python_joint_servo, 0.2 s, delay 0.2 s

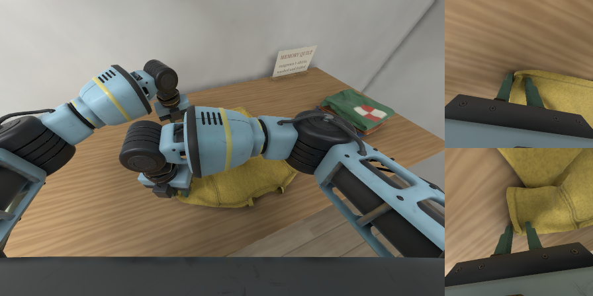R joints 112 -8 -89 91 81 -96 105, 375 122 814, 0 -6 -100, -10 -99 6, 27. L joints 110 25 -76 71 73 -90 69, 645 167 817, 10 -2 -99, 41 -91 6, 27. Torso joints 333. Base. Head 0 52. Camera 213 0 1226, 62 0 -79, 0 -100 0
right.servo_j([1.961, -0.147, -1.547, 1.595, 1.416, -1.679, 1.835])
right.gripper.move(0.027)
left.servo_j([1.914, 0.433, -1.318, 1.242, 1.278, -1.569, 1.202])
left.gripper.move(0.027)
torso.move(0.333)
base.move(0.000, 0.000, 0.000)
head.move(0.001, 0.906)

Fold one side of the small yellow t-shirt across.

right.servo_j([1.956, -0.146, -1.551, 1.593, 1.411, -1.674, 1.832])
left.servo_j([1.904, 0.429, -1.320, 1.234, 1.271, -1.557, 1.198])
head.move(0.004, 0.906)
